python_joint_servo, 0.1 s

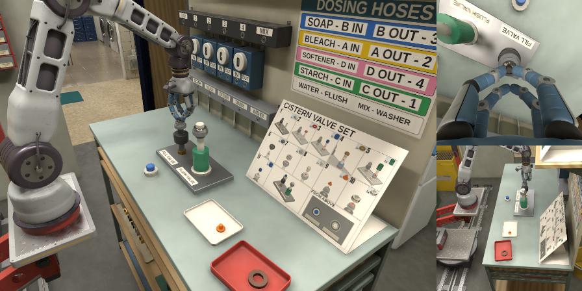R joints -12 19 103 0 58 -106, 793 104 177, -1 -1 -100, -47 88 0, 8, tips 19 -12 147, 18 12 147, -18 8 146, -18 -5 146. Torso joints 386. Camera 350 -830 621, 47 73 -49, 84 -54 0
arm.servo_j([-0.206, 0.326, 1.804, -0.005, 1.018, -1.855])
arm.gripper.move(0.008)
arm.move_thumb(0.019, -0.012, 0.147)
arm.move_index(0.018, 0.012, 0.147)
arm.move_middle(-0.018, 0.008, 0.146)
arm.move_ring(-0.018, -0.005, 0.146)
torso.move(0.386)

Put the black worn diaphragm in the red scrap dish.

arm.servo_j([-0.198, 0.298, 1.785, -0.004, 1.065, -1.820])
arm.gripper.move(0.000)
arm.move_thumb(0.019, -0.007, 0.145)
arm.move_index(0.018, 0.005, 0.144)
arm.move_middle(-0.018, 0.003, 0.144)
arm.move_ring(-0.018, 0.000, 0.144)
